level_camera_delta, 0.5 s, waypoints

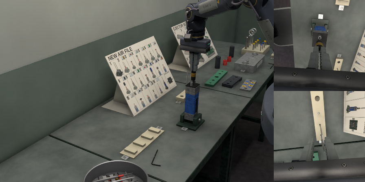R 280 548 1580, -7 100 -3, -82 -4 57, 24. L 223 461 1258, 0 100 0, -83 1 55, 4. Base. Camera 721, -1 41 91, 100 2 0

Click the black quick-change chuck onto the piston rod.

L500511500500500500503 B500501500
